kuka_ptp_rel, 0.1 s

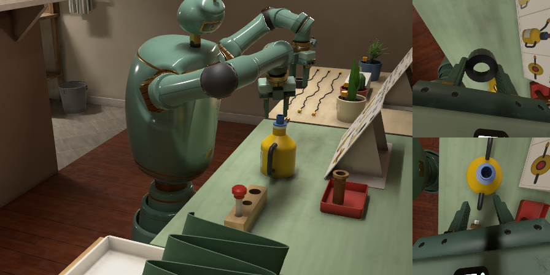R joints 125 34 -93 115 -90 90 -59, 415 -58 233, -5 28 -96, 93 37 6, 47. L joints 153 59 -120 121 154 -111 148, 410 275 254, 0 2 -100, 84 -55 -1, 54. Torso joints 238. Base. Camera 800 -1543 743, -36 86 -36, 92 39 -1

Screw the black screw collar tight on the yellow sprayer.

R: PTP_REL {A1 -2.17, A2 4.21, A3 0.89, A4 1.40, A5 1.16, A6 -2.09, A7 -0.37}
L: GRIP(43.2)
